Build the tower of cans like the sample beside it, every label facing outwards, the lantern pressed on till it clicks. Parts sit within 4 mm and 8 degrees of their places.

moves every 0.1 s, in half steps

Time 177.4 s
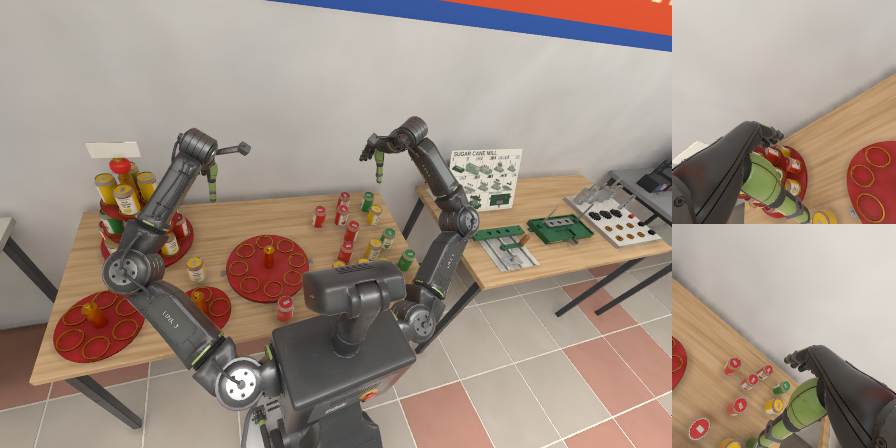C546 R553644457500600500462500592096t515488623i521606624m504606625r487607622l472604602e616643406 L435652423500600501538501408096t515512623i521394624m504394625r487393622l472396602e420648343

R499498497 L499498497
R499492497 L499494497
R501480498e500482500 L499482497e500484500
R501464498e502466501 L501464498e500466500
R500450496e500454500 L502450497e502454501
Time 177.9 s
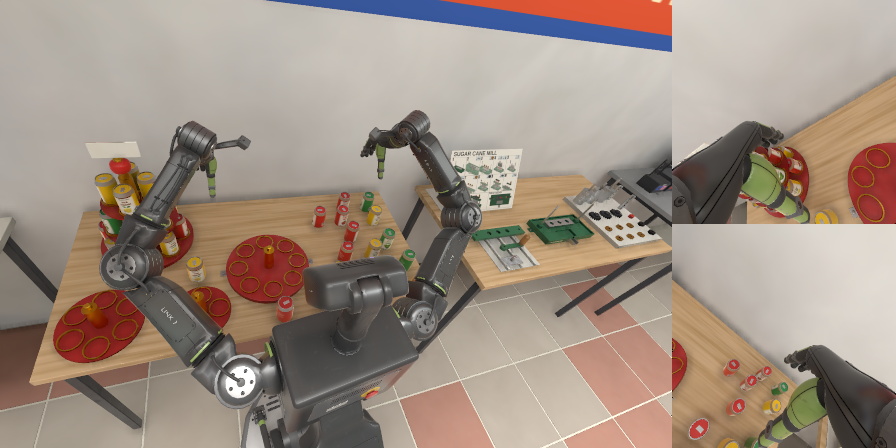C546 R553639457500600500462500592096t515488623i521606624m504606625r487607622l472604602e616639406 L435647424500600501538501408096t515512623i521394624m504394625r487393622l472396602e420644343

R500444496e493452500 L500444496e505452503
R499450497e495456501 L499450497e503456502
R499456497e499458502 L499456497e502458501
R499458497e500460500 L501458498e500460500
R501458498e500460500 L501458498e500460500
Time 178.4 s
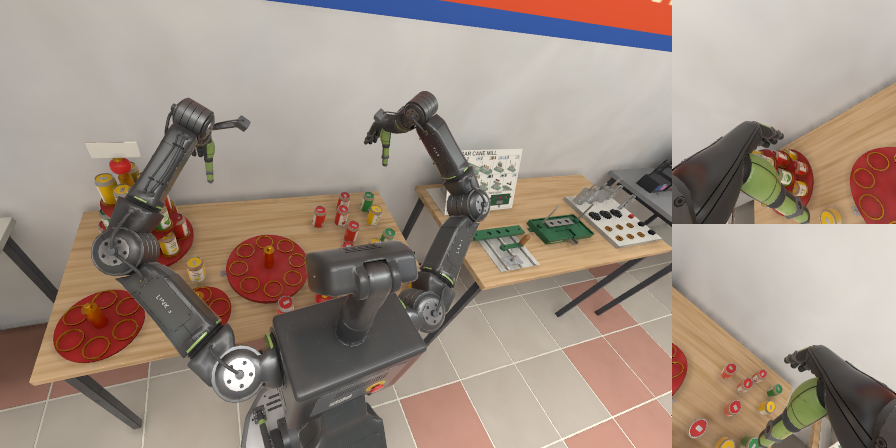C546 R553626457500600500462500593096t515488623i521606624m504606625r487607622l472604602e615627406 L435634423500600501538501408096t515512623i521394624m504394625r487393622l472396602e421632343

R499462497e502462501 L499462497e497462501
R499472497e506468501 L499472497e494470499
hold
hold
hold
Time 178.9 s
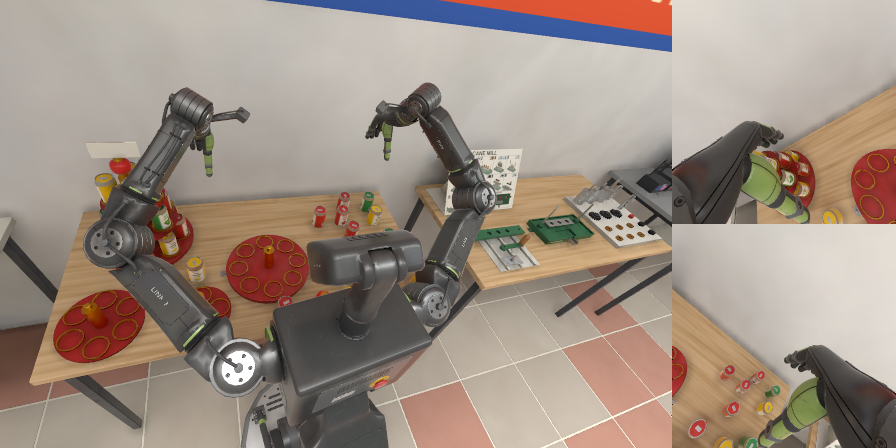C546 R553622457500600500462500593096t515488623i521606624m504606625r487607622l472604602e616621406 L435630424500600501538501408096t515512623i521394624m504394625r487393622l472396602e420626343

hold
R500494496
B500499501
B498490508
B496476519
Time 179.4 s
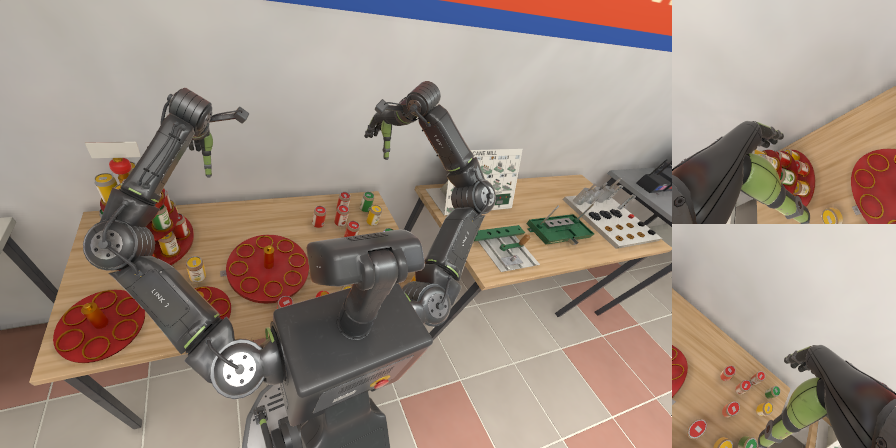C546 R552622458501600501461500592096t515488623i521606624m504606625r487607622l472604602e617621407 L435631422501600501540500408096t515512623i521394624m504394625r487393622l472396602e421626342

B494463529
B493455534
B493454535
B494460531
B496474521
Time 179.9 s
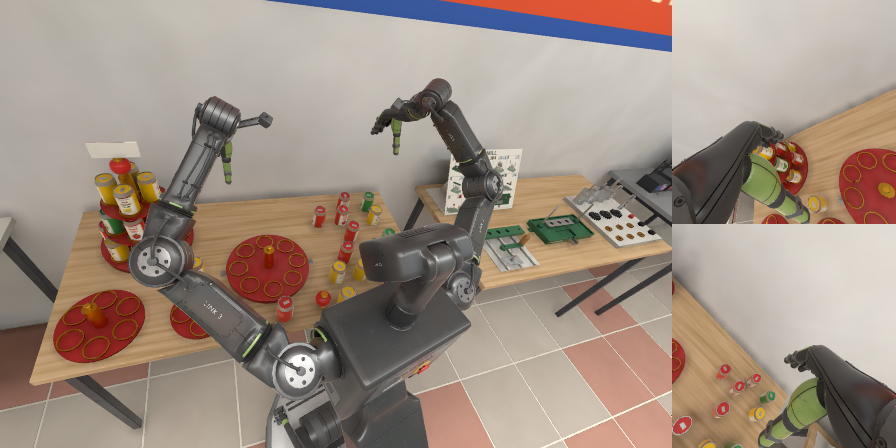C546 R560622466500600500450500587096t515488623i521606624m504606625r487607622l472604602e626621421 L448629417499600501550501414096t515512623i521394624m504394625r487393622l472396602e440625335

B498489509
hold
hold
hold
hold
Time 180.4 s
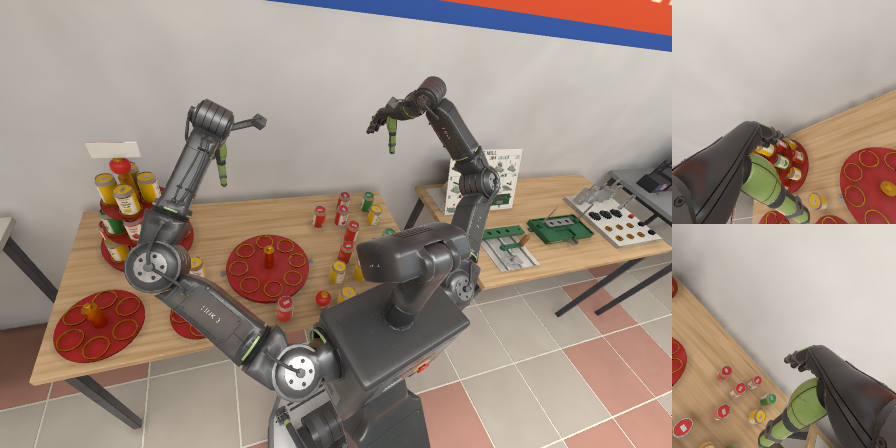C546 R556622465501600501449500586096t515488623i521606624m504606625r487607622l472604602e627620423 L444630415501600501551501414096t515512623i521394624m504394625r487393622l472396602e442626333

hold
hold
hold
hold
hold
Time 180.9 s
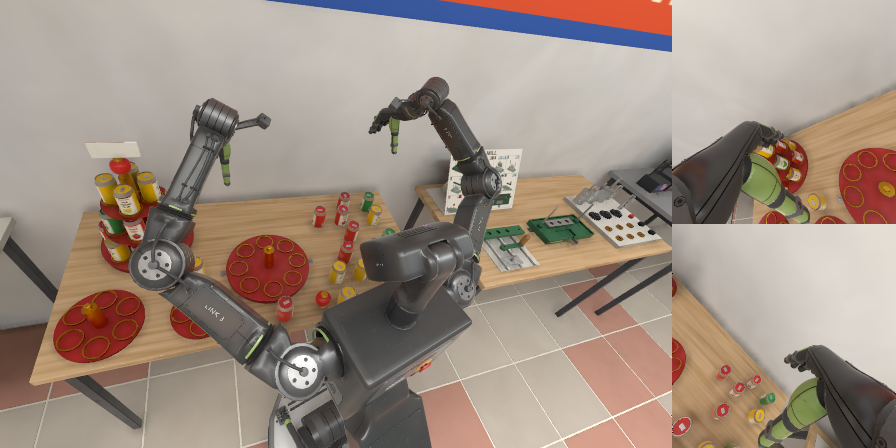C546 R558622466500600500449500586096t515488623i521606624m504606625r487607622l472604602e627621424 L446630416500600501551501414096t515512623i521394624m504394625r487393622l472396602e442625334

hold
Lr500502500
Li501500500m501500500r500520501l501508504
Li502500500r501552487l503537506
Lm502500500r502563458l507561486
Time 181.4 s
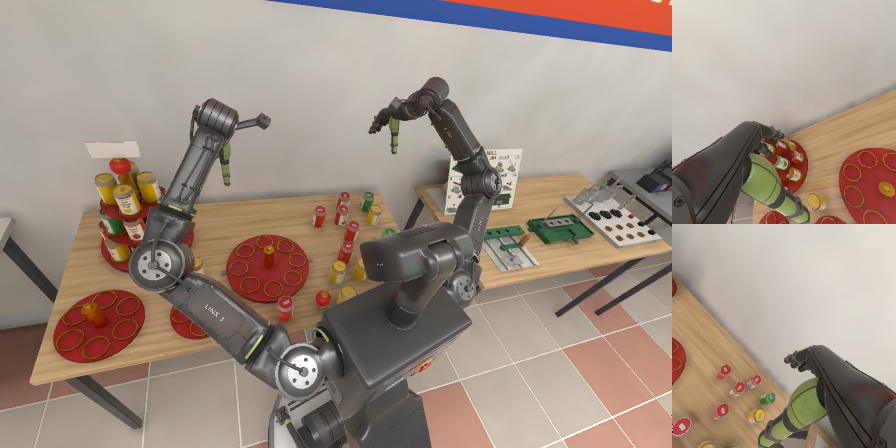C546 R558622466500600500449500586096t515488623i521606624m504606625r487607622l472604602e627620424 L446630416500600501551501414096t515512623i522395624m505394625r488416622l473407607e442626334

Li502500500r502544447l506556457
Lr502516459l505528452
Lr501502485l501505470
Lr500500498l500499493
Lr500500498l500500498
Rr500499500 Lr500499497
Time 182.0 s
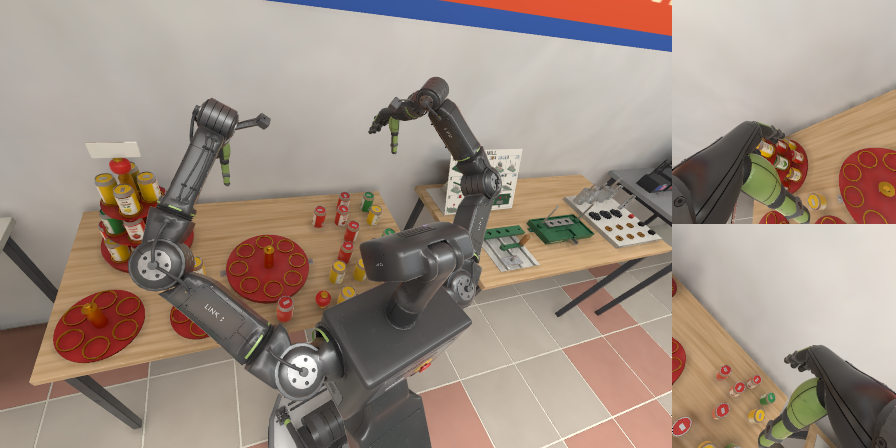C546 R558622466500600500449500586096t515488623i521606624m504606625r487607622l472604602e627620424 L446630416500600501551501414096t515512623i524395624m506394625r490460570l479461562e442626334

Ri501500500m501500500r500480501l501492504 Ll500500498
Ri502500500m502500500r501448487l503463506 Lr500500498
Rr502436457l507439486
Ri502500500r502456447l507444457
Rr502484459l505472452
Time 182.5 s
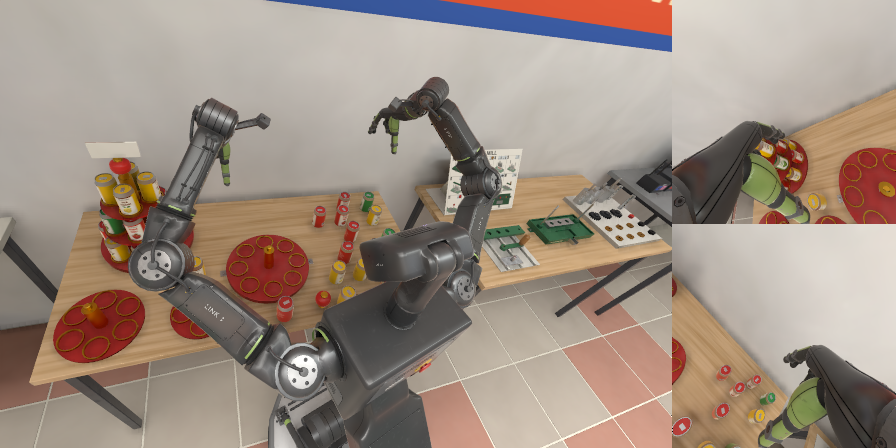C546 R558622465500600500449500586096t515488623i523605624m506606625r489541585l478544591e627620424 L446630416500600501551501414096t515512623i524395624m506394625r490460566l479461560e442626334

Rr501498485l501495470
Rr500500498l500501493
Rr500500498l500500498
R498500496499500502500r500501497
R494504494498500503500
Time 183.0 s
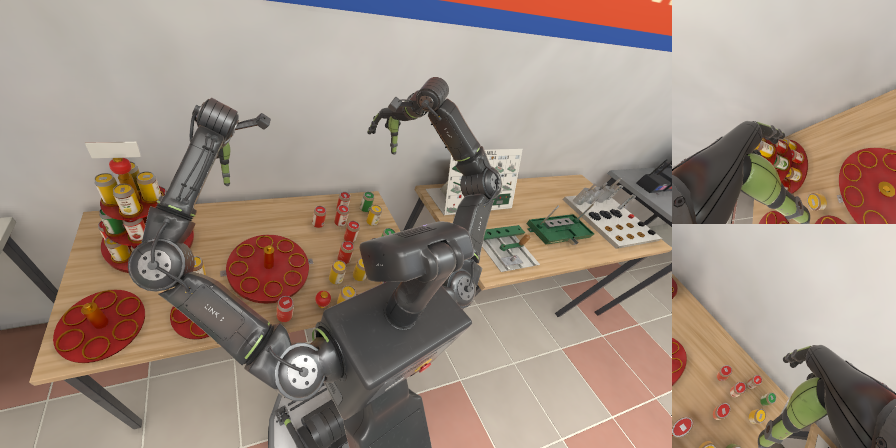C546 R557622465500600500449500586096t515488623i524605624m506606625r490540567l479539561e627621424 L446630416500600501551501414096t515512623i524395624m506394625r490460566l479461560e442626334

R486508492493498508500r500500498l500500499
R477514489490498510500e501506503
R468520484485498514500e501506503
R462524478480498518500e502512504
R455528474475498523500e503516506
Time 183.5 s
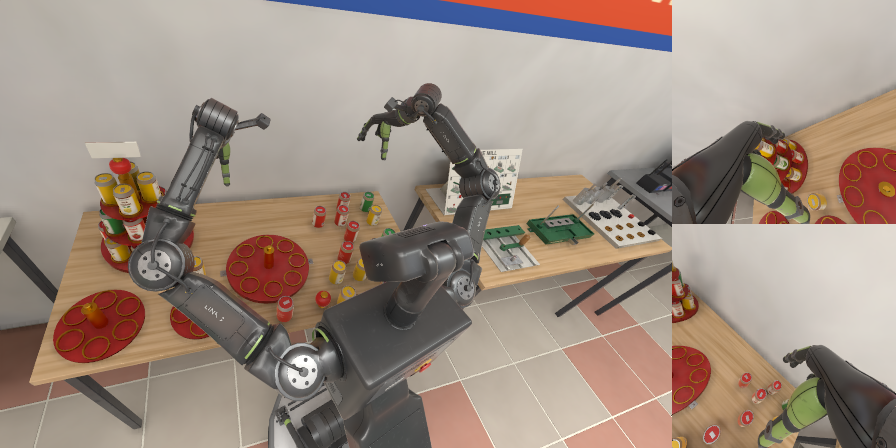C546 R549628461487598486447505585096t515488623i524605624m506606625r490540566l478539560e628623424 L446630416500600501551501414096t515512623i524395624m506394625r490460566l479461560e442626334

R451530469471498527500e505520507
R448530463464500530500e505520507
R445530459456504532500e505522507
R444526453449506533500e505524507
R443522451440508535500e507526508
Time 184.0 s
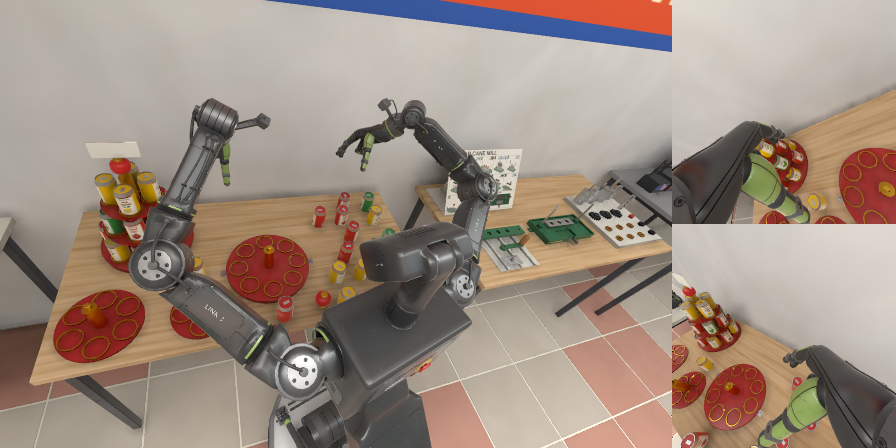C546 R533636449461578451446523581096t515488623i524605624m506606625r490540566l478539560e629628426 L446630416500600501551501414096t515512623i524395624m506394625r490460566l479461560e442626334

R445514452433512535500e507528508
R449506456424518535500e507530508
R452502463416522532500e510532506
R458496473408526530500e510532506
R462494490401530528500e511534504
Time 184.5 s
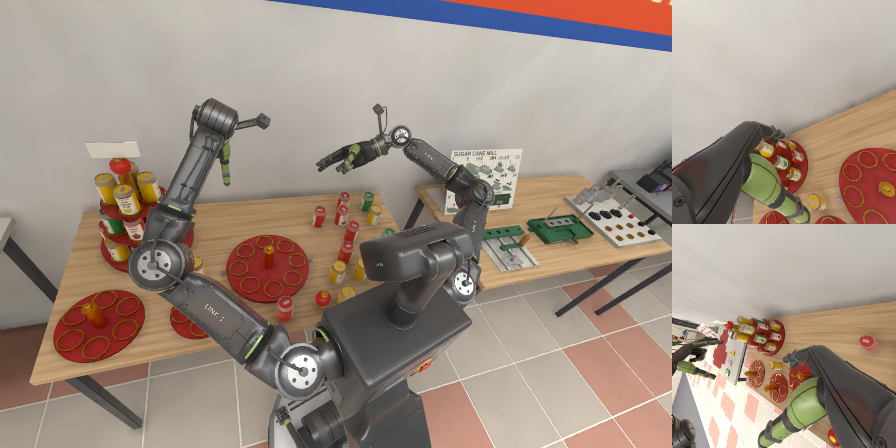C546 R519635439433511427447563557096t515488623i524605624m506606625r490540566l478539560e632636428 L446630416500600501551501414096t515512623i524395624m506394625r490460566l479461560e442625334

R470490508394532524500e509534505
R475482527389536523500e510532503
R479466544384538525500e511528502
R487440557381538530500e506522501
R499410566378536535500
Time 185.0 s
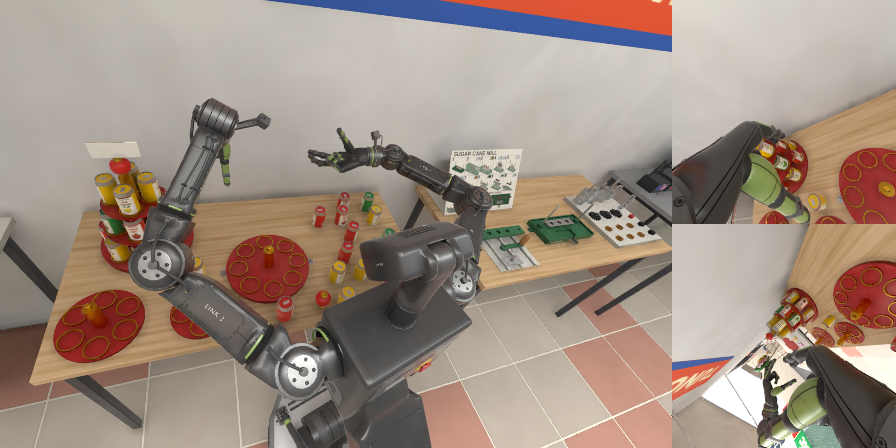C546 R513622452423438485438578494096t515488623i524605624m506606625r490540566l478539560e634643429 L446630416500600501551501414096t515512623i524395624m506394625r490460566l479461560e442626334

R511390564379530541500
R524384558379524545500
R533398551379516545500
R537420540379508545500
R538446527381502542500
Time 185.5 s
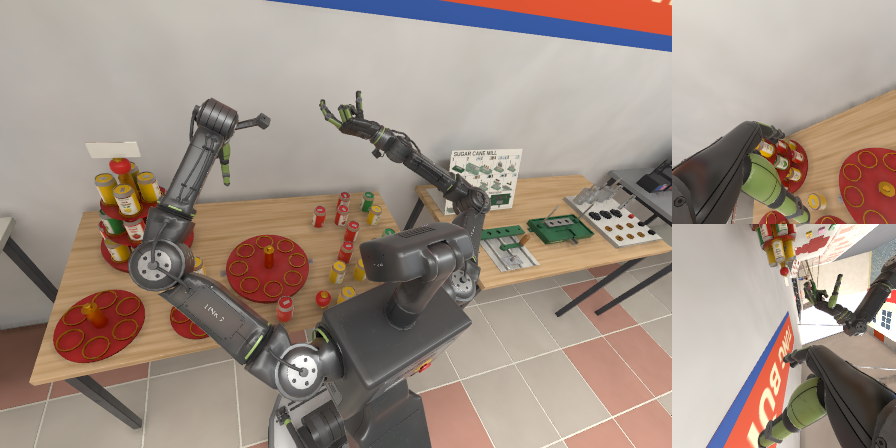C546 R521597470452449571414511450096t515488623i524605624m506606625r490540566l478539560e634644429 L446630416500600501551501414096t515512623i524395624m506394625r490460566l479461560e442626334

R532472512381496537500
R528492496384492532500
R522510478387490527500e496502502
R519532467391492520500e496504502
R516568468390494510500e502510501
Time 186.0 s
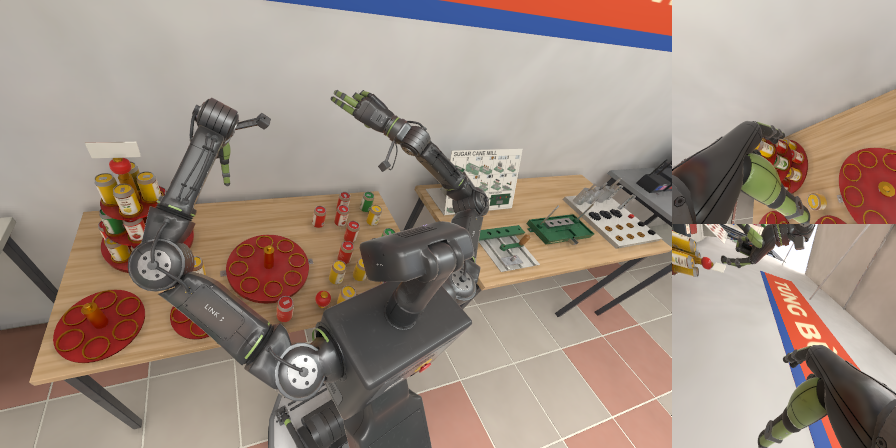C546 R527604467451527583422444472096t515488623i524605624m506606625r490540566l478539560e633644429 L446630416500600501551501414096t515512623i524395624m506394625r490460566l479461560e442625334

R520618482390504498500e512508495
R528666504398516485500e525506489
R538682522415524476500e528510488
R546672524433528475500e529508487
R550654517445528475500e526508487
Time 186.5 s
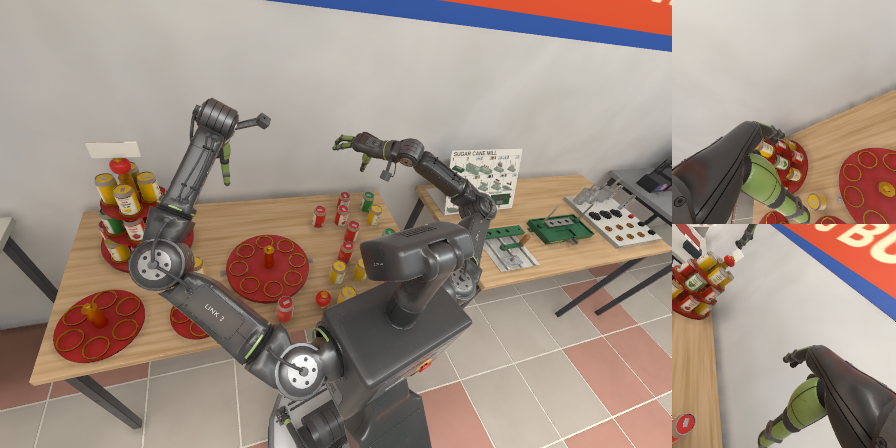C546 R537650469473586543415457531096t515488623i524605624m506606625r490540566l478539560e640647427 L446630416500600501551501414096t515512623i524395624m506394625r490460566l479461560e442625334

R553634508450526478500e523508488
R554618499455524481500e520508489
R551602495463522483500e520508489
R547588490467520485500e514506492
R541572489471518486500e510504494
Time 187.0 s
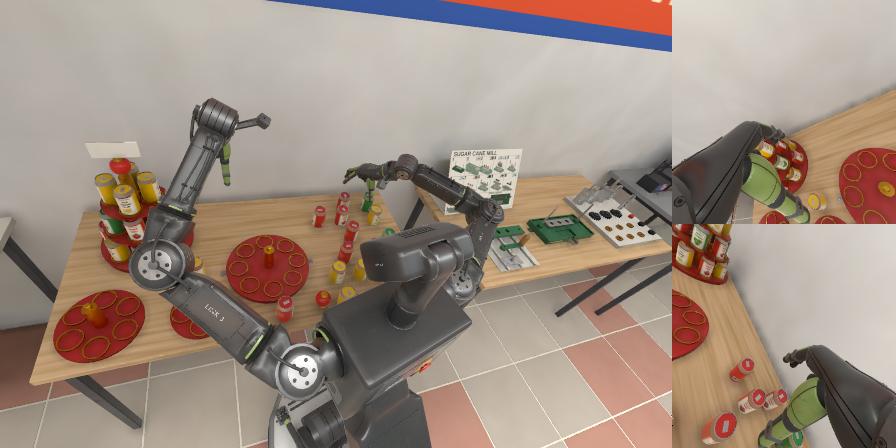C546 R552679467493599512421488560096t515488623i524605624m506606625r490540566l478539560e646649423 L446630416500600501551501414096t515512623i524395624m506394625r490460566l479461560e442625334

R534558490477516489500e510504494
R528544491483512493500e507504495
R521528491490508494500
R511514493493504496500
R503504495
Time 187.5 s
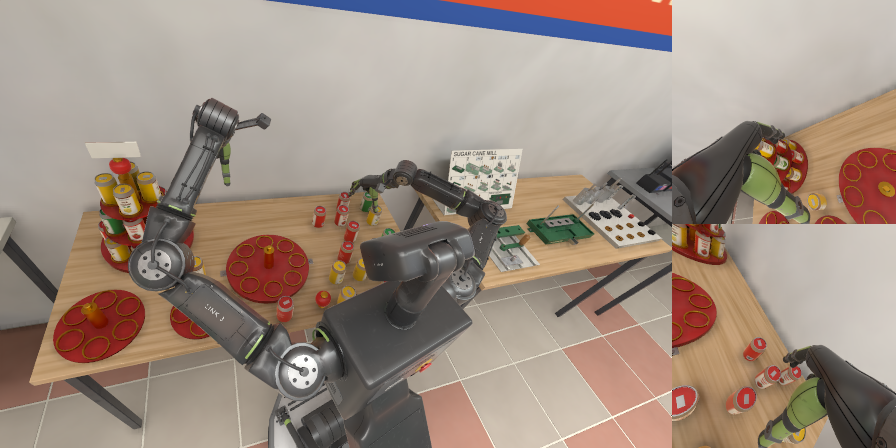C546 R558689465500600500426500567096t515488623i524605624m506606625r490540566l478539560e648650422 L446630416500600501551501414096t515512623i524395624m506394625r490460566l479461560e442625333

hold
hold
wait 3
R500494496
hold
hold
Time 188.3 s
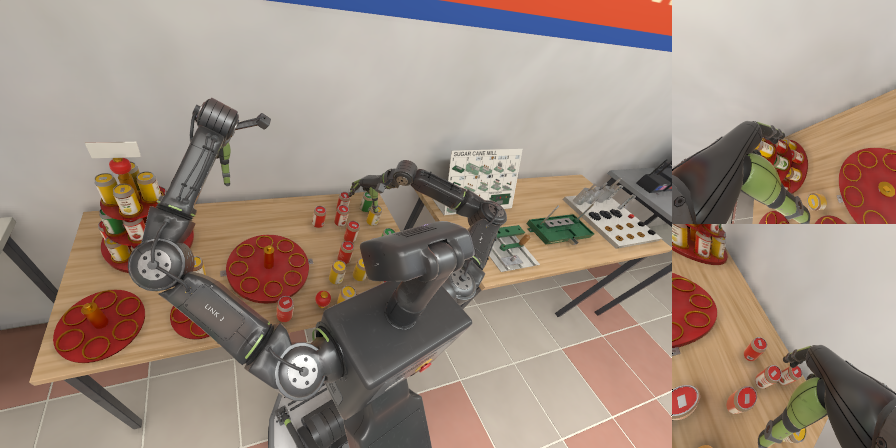C546 R558688465500600500426500567096t515488623i524605624m506606625r490540566l478539560e648650422 L446630416500600501551501414096t515512623i524395624m506394625r490460566l479461560e442625334

hold
R498520496t500510501i500486501m500489500
R495544493500498500500t500512501i500485501m500488500
R492572491500496500500t500513501i500487500m500488500
R492586491501494498500t500512500i500496500m500488500
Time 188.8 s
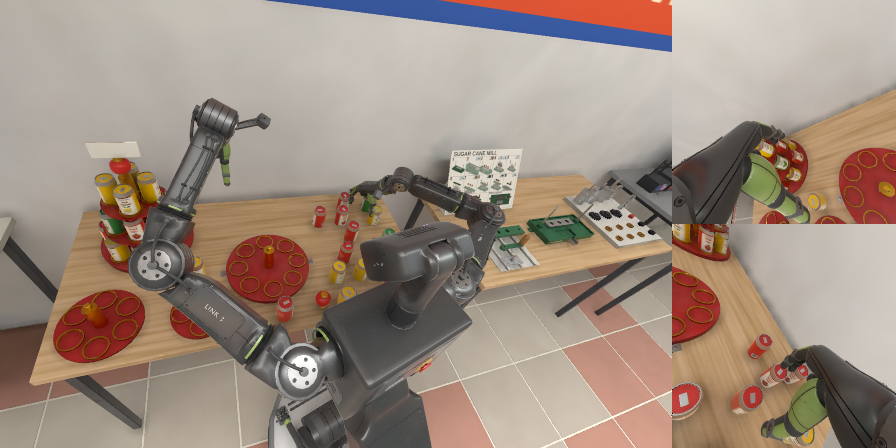C546 R557697464500600500425500566079t515499624i524591625m506595625r490540566l478539560e648653422 L446630416500600501551501414096t515512623i524395624m506394625r490460566l479461560e442625334

R492576491t500506500i500495500m500495500
R493554492502496501500t500505500m500495500
R497532494t500503500i500498500m500499500
R499516497t500508500i500498500m500496500r500501498l501501498
R499506497500500500500t500502500m500499500r500501500l501500500
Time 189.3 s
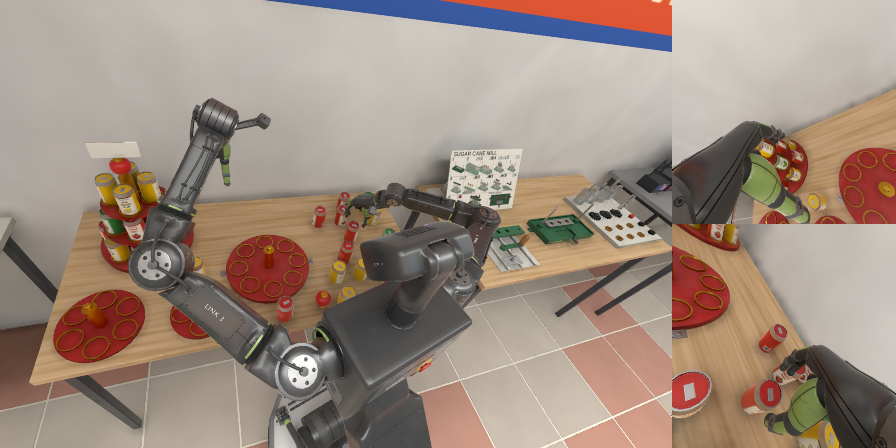C546 R556711463500600500423500563064t515508624i524587625m506587625r490540566l479539559e647657422 L446630416500600501551501414096t515512623i524395624m506394625r490460566l479461560e442625334

Rt500505500i500496500m500497500r500500498l500500499
Rt500497500i500501500m501500500r500500501l500500501
Ri500501500
R499500497t500504500i500495500m500495500r500500501
R499516495t500505500i500495500m500495500
R498534492i500495500m500495500e493504505
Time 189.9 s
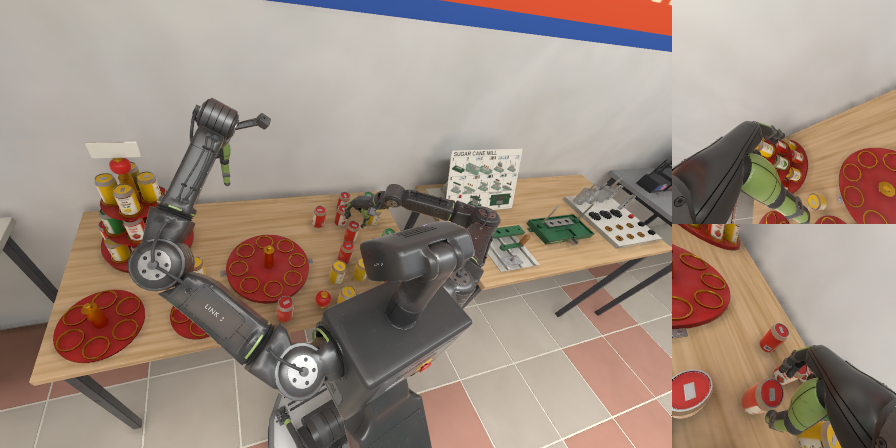C546 R556713463500600500423500563054t515512624i524581626m506582625r490540566l479539560e647658423 L446630416500600501551501414096t515512623i524395624m506394625r490460566l479461560e442625334

R498544492t500504500i500495500m500495500
R499544495t500504500i500495500m500495500
R499536497i500495500m500495500
R501522498t499500500i500499500m500499500
R501508498t500505499i500498499m500498499r500500499l500500499
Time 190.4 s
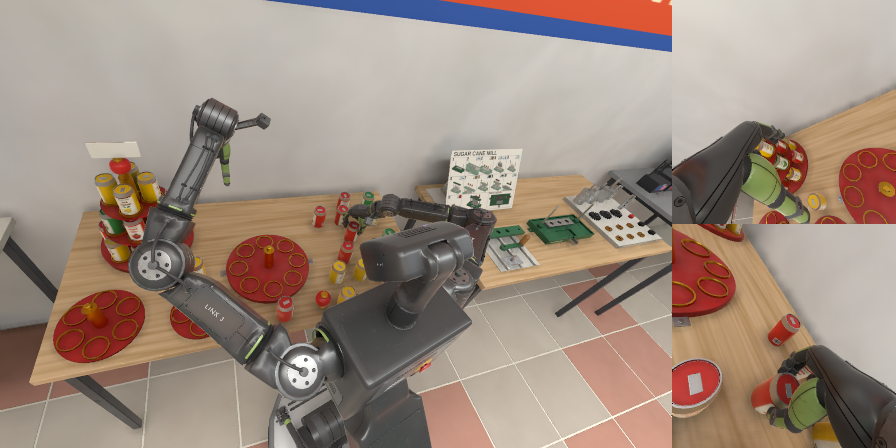C546 R555723462500600500422500563047t515515625i524576626m506578626r490540566l479539560e646660423 L446630416500600501551501414096t515512623i524395624m506394625r490460566l479461560e442625334

Rt500508499m500498499r500500497l500500497
Ri499498500
Ri499497500m500496499r500500497
Ri499496500r500500497l501501498
Rl501501498
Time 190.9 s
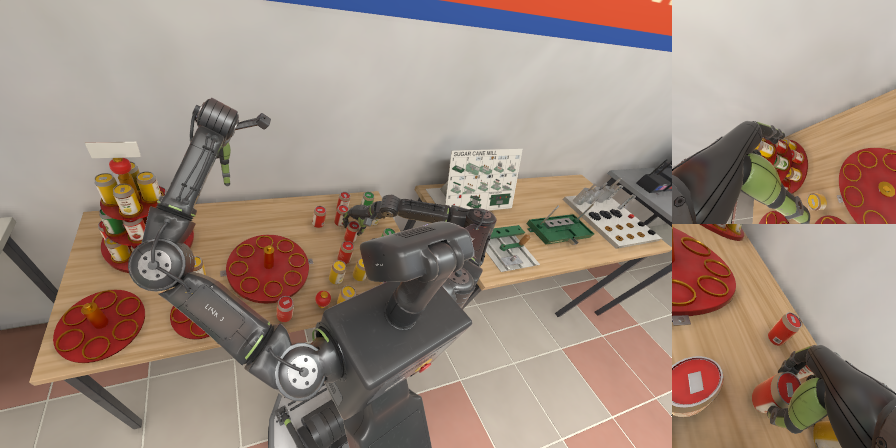C546 R555724462500600500423500563045t515517624i523576625m506577625r490540562l479540556e646660423 L446630416500600501551501414096t515512623i524395624m506394625r490460566l479461560e442626334

Rr500500497l501501498 L499502497t500495501i500507501m500506500
Rr500500497l500500498 L495518493500502500500t500488501i500515501m500512500
L486538487500504500500t500488501i500514501m500512500
Rm500497500r500501498l500500498 L477564484500506500500t500487500i500511500m500512500
R499494497 L472582481500508500500t500495500i500504500m500510500
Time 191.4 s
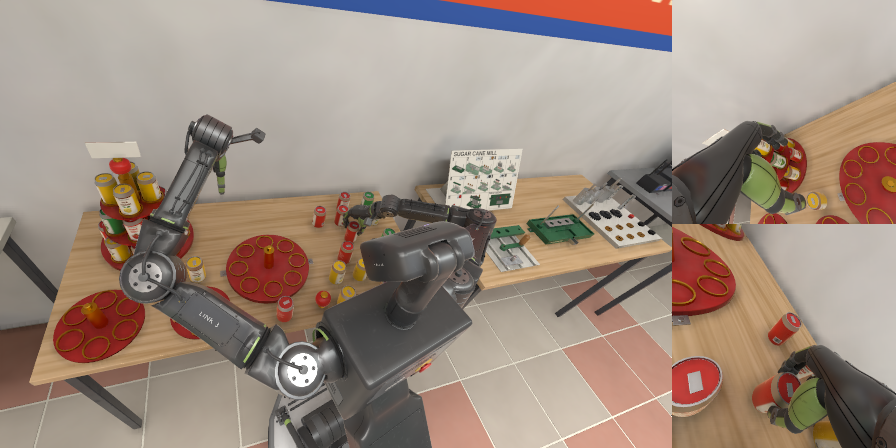C546 R555724462500600500423500563045t515517624i523576625m506577625r490540559l479540553e646660423 L444638414500600501549501413076t515499624i524410626m506407625r490460566l479461560e438631330

R494476494500498500500 L469592477500508500500t500494500i500504500m500505500
R485456486500496500500t501508499m500496499r499501499l500501499 L469590477500508500500t500498500i500499500m501500500
R462446471500488500500 L471590478501510498500t500493500i500502500m500501500r500500499l500499499e477546452
R437446454500482500500 L471590478501510498500t500497500m500502500r500500499l500499500
R420450442500480500500e450482531 L470594476500510500500t500496500l500500499
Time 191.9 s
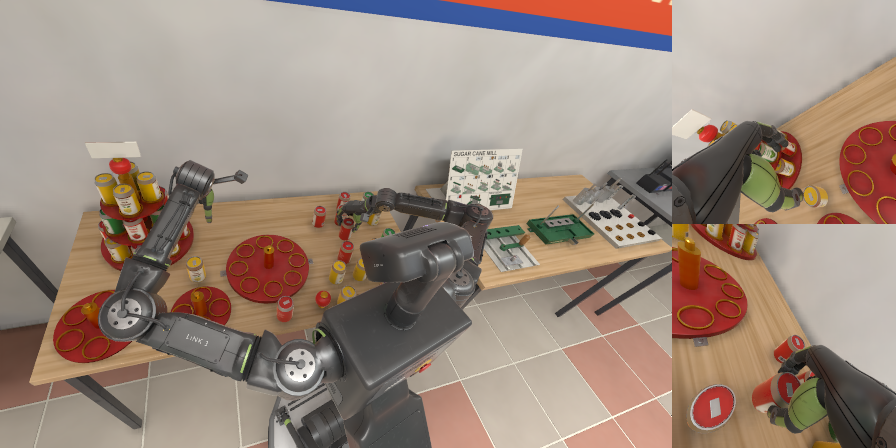C546 R546713455500600500417500555044t515517624i523576625m506577625r490542557l478541552e642658426 L435666409500600501540501409063t515491624i524414626m506413625r490460566l478461559e431645318

R414458436500478500500e440482532 L471594478500508500500t500501500r500500501l501500500
R411472434500478500500e433490532 L471592478500508500500
R411488434500478500500e425496530 L470590480500510500500
R409498433502478501500e417498528 L471592478500510500500
R411504434500480500500e413498523 L473592479498508499500
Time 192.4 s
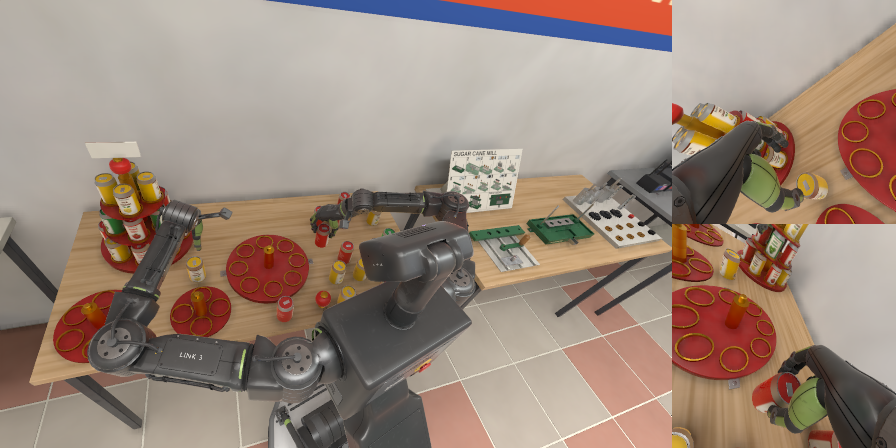C546 R521709437500600500407500537044t515517624i523576625m506577625r490542557l478541552e623655434 L426691404500600500532500405063t515492624i524414626m506414625r490460566l479461559e429656306

R412506433499480502500 L474588480500508500500
R416508437499480502500 L476582481500508500500
R432514449502482501500 L483566485500506500500
R456518465502486501500 L493546492500504500500
R479518481i500496499 L498526496
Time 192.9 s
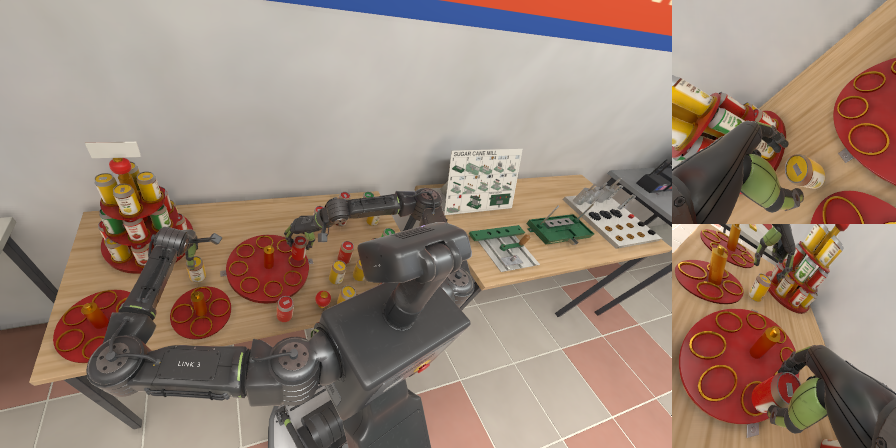C546 R503714424501600500403500522044t515517624i523576625m506577625r490542557l478541552e603657437 L421710400501600500527499404063t515492624i524414626m506414625r490460567l479461559e429663301

R493514492499498502500 L501514498
R499506497 L503504499
hold
hold
hold
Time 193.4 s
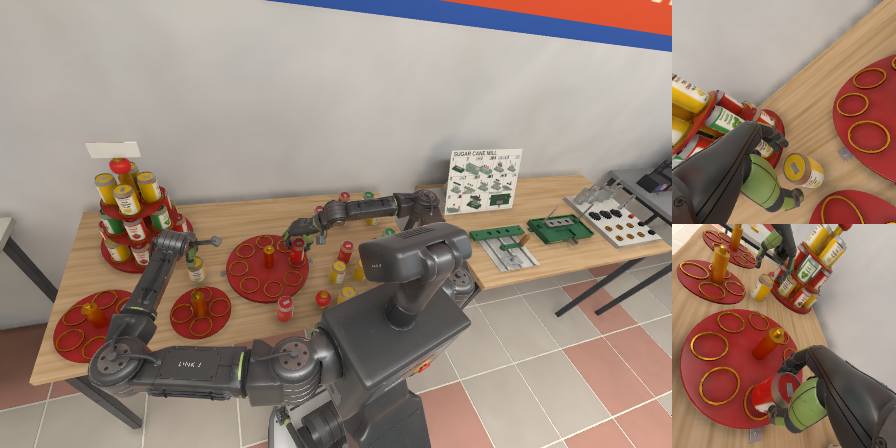C546 R503715424500600500402500522044t515517624i524575625m506576625r490542557l478541552e601659437 L421711400500600500527500404063t515492624i524414626m506414625r490460567l479461559e429664301

hold
hold
R506498501 L505494499
hold
hold
R503496499 L503496499
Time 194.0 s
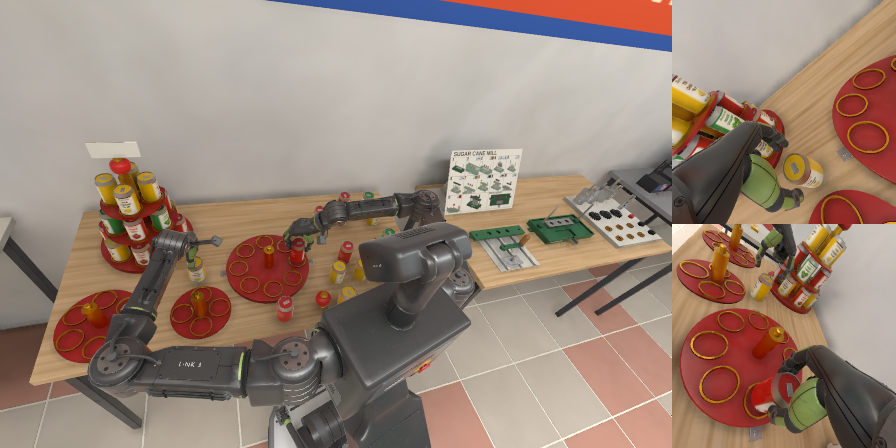C546 R503715424500600500403500522044t515517624i524575625m506576625r490542557l478541552e602659437 L421711400500600500527500404063t515492624i524414626m506414625r490460567l479461559e429664301

hold
L503498499t500495500i500504500m500505500
R504500498500498500500 L502514501
R503506495 L501532503t500495500i500504500m500505500
R503510495 L502544501t500496500i500505500m500505500
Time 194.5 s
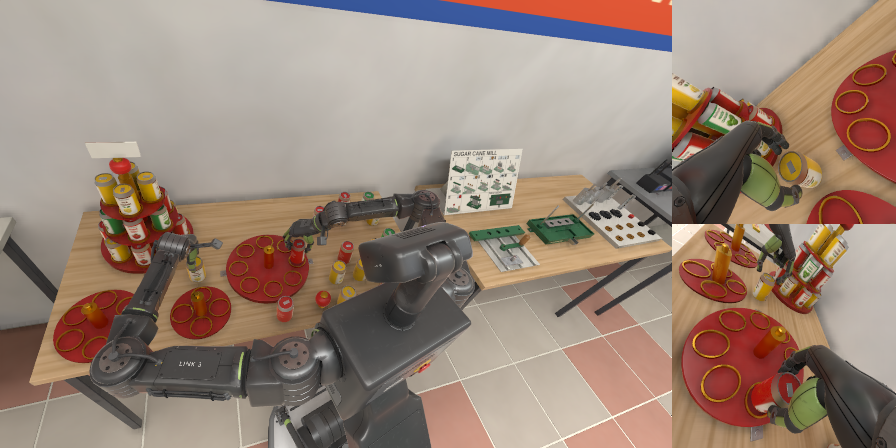C546 R503717423500600500402500521044t515517624i524575625m506576625r490542557l478541552e602660436 L421716401500600500527500404054t515488624i524418626m506419625r490460567l479461559e429665301

R502510497 L502544501t500496500i500505500m500505500
R504510498 L503534499t500496500i500505500m500505500
R504508498 L504520498t500496500i500499500m500505500
R504506498 L504508498t500499500i500501500m500501500r500500499
R503504499 Lt500495499i500503499m500502499r500500498l500500499
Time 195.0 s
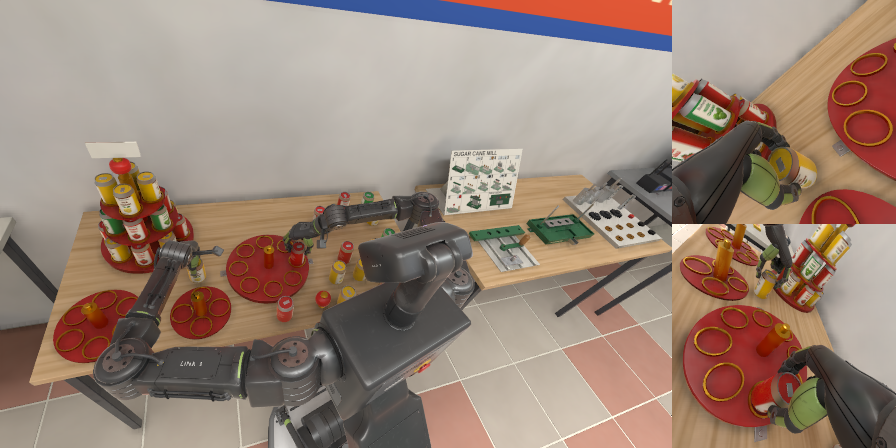C546 R503719423500600500402500521044t515517624i524575625m506576625r490542557l478541552e602661436 L421722401500600500527500404048t515485624i524421626m506423626r490460566l479461559e429668301

Lt500493499i500504499m500503499r500500497l500500497
Lt500492499i500505499m500504499r500500497
Lr500500497
Lr500500497l500500498
Rt500506499i500497500 Lr500500497l500499498
Rt500502500i500499500m500499500 Lr500500497l500499498
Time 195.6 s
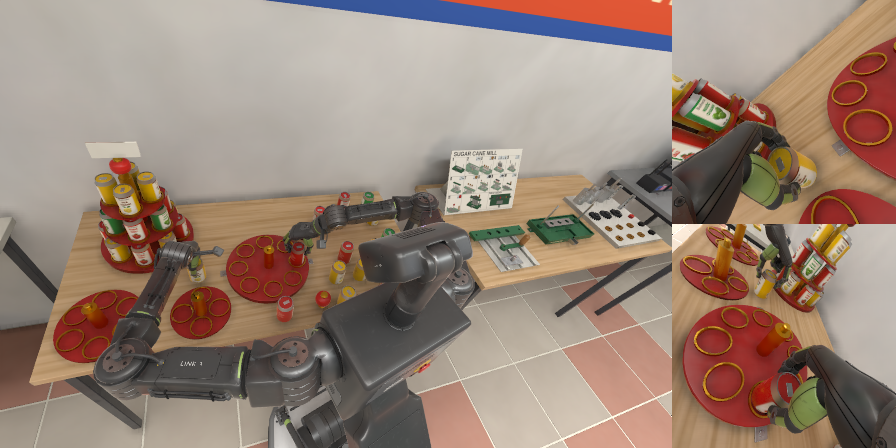C546 R503720423500600500402500521044t515517624i524575625m506576625r490542557l478541552e602662436 L421723401500600500527500404046t515484624i524423625m506424625r490460561l479460555e429668301

Rt500499500i500501500m500501500
Rt500497500i500503500m500503500 Lr500499498l500499498
Rt500495500i500505500m500505500
Rt500491500i500509500m500509500r500500502l500498502
Rt500493500m500507500r501497504l501498503 Lr499499499
Rt500496500r500499506l501498506
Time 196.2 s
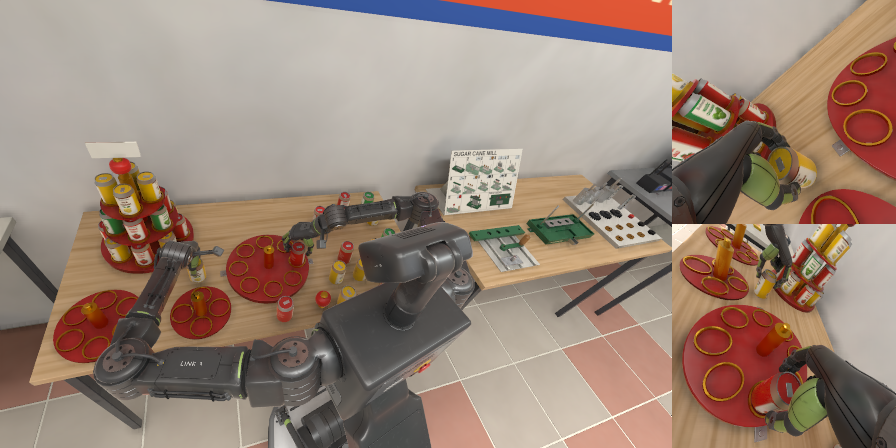C546 R503720423500600500402500521061t515509624i524584625m507585625r490541559l478540554e602662436 L421723401500600500527500404046t515484624i524423625m506424625r490459558l478459553e429668301

Rr500500504
Rr500501503
Rr500500502l500500502
Rr500500502
R503496499r500500502
R503476499l500500501 Lt501493499r500499499
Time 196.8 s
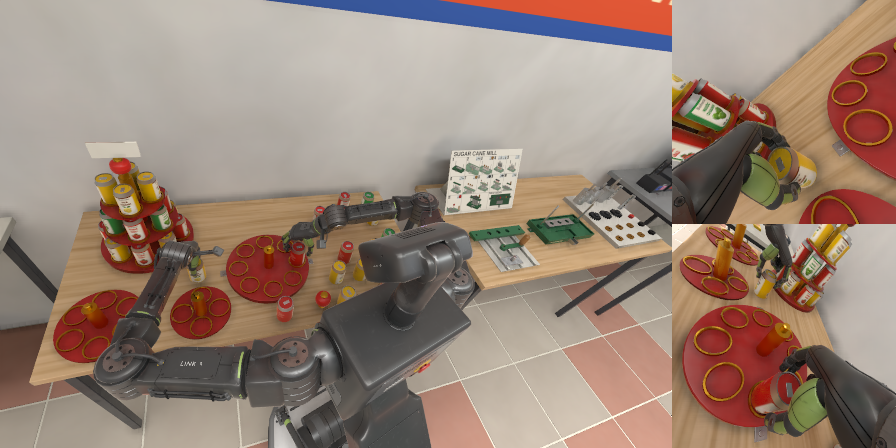C546 R503720423500600500402500521063t515508624i524585625m507586625r490541565l479539559e602662436 L421723401500600500527500404046t515484624i524423625m506424625r490458558l478459553e429668301

R503452499e503468502 L501496498
R512436500 L503486499500502500500e499490502
R529436503500502500500 L507474500502504501500
R560452507500504500500 L519462499502512501500
R592474509500504500500 L531462495500520500500
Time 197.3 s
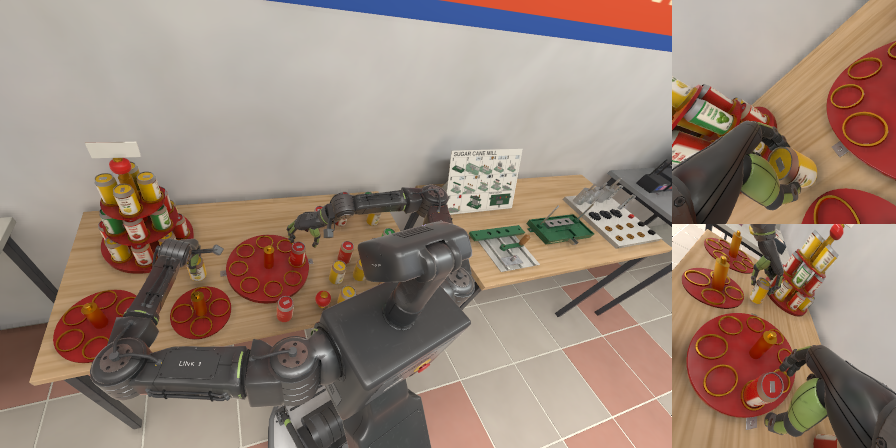C546 R509706424500600500403500523063t515508624i524585625m507586625r490541566l478539560e609653436 L422719400500600500523500403045t516484624i524423625m506424625r490458557l478459553e429666301

R610486511500506500500 L540464495500524500500
R613490508500506500500 L545472494500526500500
R614492504500504500500 L550478494500526500500
R613492501500504500500 L550482494500526500500
R612494498498506499500 L551484492500526500500
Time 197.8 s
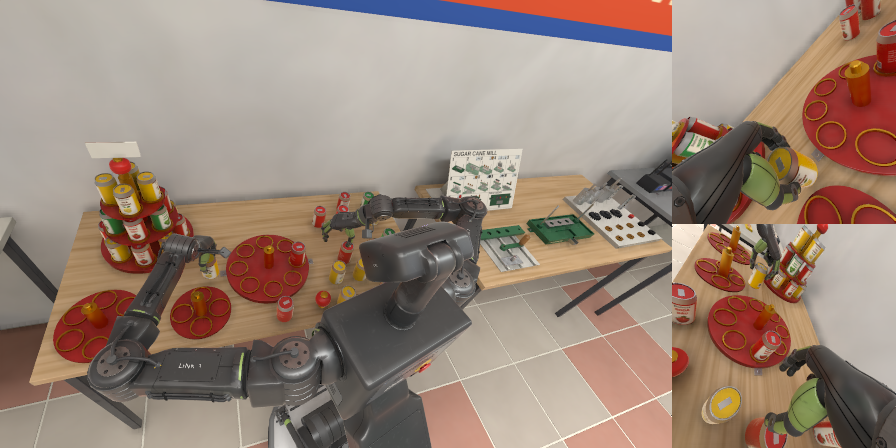C546 R539704426499600501404499527063t515508624i524585625m507586625r490541566l478539560e639654427 L434713399500600500500500400045t516484624i524423625m506424625r490458557l478459553e429665299

R612496494498506499500 L551486492501526498500
R613498489500506500500 L551488492501526498500
R612500486500506500500 L552492491500526500500
R613502485 L553494492500528500500
R611504481499504497500 L551494492498528499500
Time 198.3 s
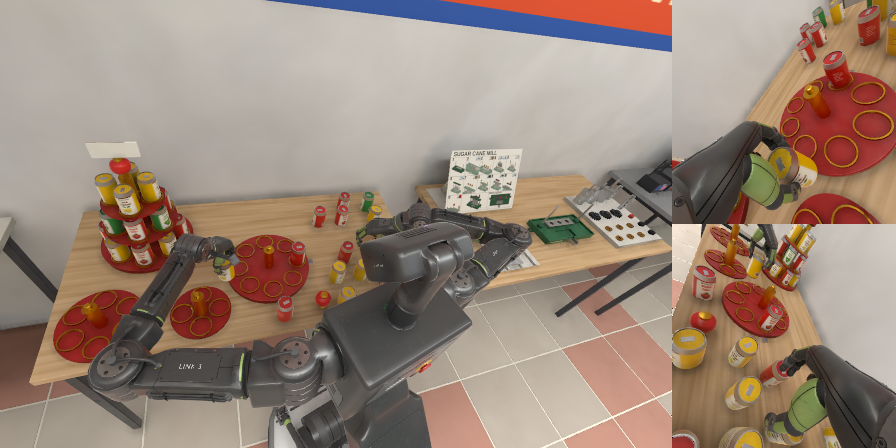C546 R569704424499600500405499532063t515508624i524585625m507586625r490541566l478539560e667656402 L448711397499600500475500403045t516484624i524423625m506424625r490458557l478459553e429665300

R611506477499506497500e570512367 L551496492498526499500
R610506474500506500500e560518357 L551496492501526498500e500500507
R610506469500506500500e543518351 L550496490501526498500e500496507
R608506466500506500500e526512348 L549496491500526500500
R607512463499506497500e509516353 L541506494500524500500
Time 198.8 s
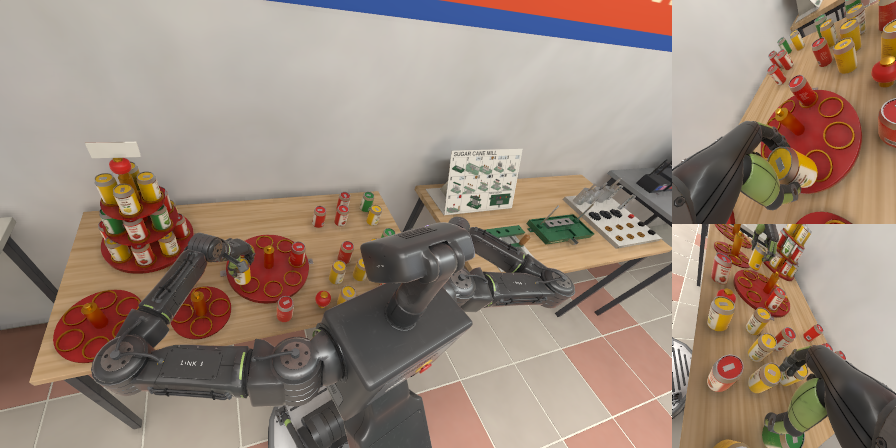C546 R598706416499600500407499538063t515508624i524585625m507586625r490541566l478539560e681660363 L461710395500600500452500412045t516484624i524423625m506424625r490458557l478459553e429665303

R603512463499506497500 L528506496500518500500
R582514467 L518508497501512498500
R558520476498502499500 L514514496498508499500
R533520487 L507510500498506499500
R515516495 L503506502
